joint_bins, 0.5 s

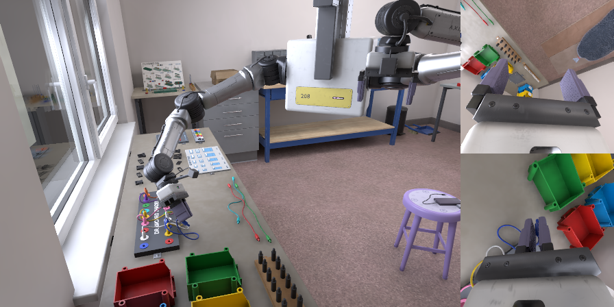R joints 68 41 -91 61 128 -50 63, 642 -265 126, 18 65 -74, 87 25 42, 10. L joints 107 51 -83 117 109 -103 69, 430 221 482, 0 0 -100, 0 100 0, 94. Torso joints 355. Base. Camera 1225 250 634, -80 -47 -37, -49 87 -4

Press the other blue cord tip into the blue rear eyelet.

147 124 107 111 97 124 89 1 128 128 128 128 128 128 128 255 128 128 128 128
